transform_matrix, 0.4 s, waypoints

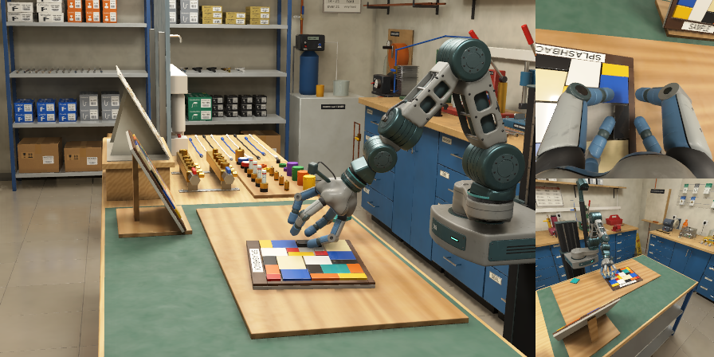R 561 58 60, 61 -27 -75, -66 -69 -29, 55, tips 0 -37 157, 37 0 158, 0 37 157, -37 0 158. Base. Camera 1061 1698 563, -24 -95 -22, -97 24 1
matrix: 0.439 -0.663 0.607 0.561 -0.669 -0.692 -0.272 0.058 0.600 -0.287 -0.747 0.060; gripper: 0.055; thumb: 0.000 -0.037 0.157; index: 0.037 0.000 0.158; middle: 0.000 0.037 0.157; ring: -0.037 0.000 0.158
base: 0.000 0.000 0.000

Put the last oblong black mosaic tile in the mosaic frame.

matrix: 0.439 -0.663 0.607 0.561 -0.668 -0.692 -0.273 0.064 0.601 -0.285 -0.747 0.071; ring: -0.037 0.000 0.157
